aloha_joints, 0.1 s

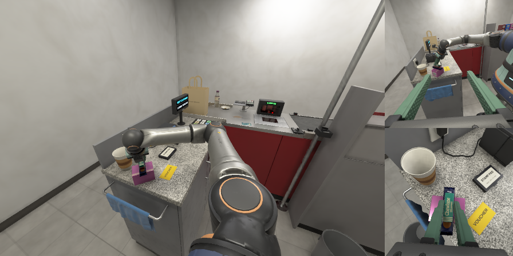R joints 81 72 -79 111 -126 88 83, 486 -433 117, 41 -39 -82, -70 -71 -1, 21. L joints 52 35 -20 96 -56 83 -46, 427 90 312, -14 -98 -17, -99 14 -2, 80. Torso joints 339. Camera 75 -85 529, 34 -82 -45, -92 -38 0
[0.902, 0.614, -0.344, 1.672, -0.976, 1.448, -0.810, 1.00, 1.410, 1.257, -1.382, 1.939, -2.199, 1.542, 1.447, 0.26, 0.339]

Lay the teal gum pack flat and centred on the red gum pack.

[0.903, 0.614, -0.344, 1.672, -0.976, 1.448, -0.811, 1.00, 1.410, 1.257, -1.382, 1.939, -2.199, 1.542, 1.447, 0.57, 0.339]
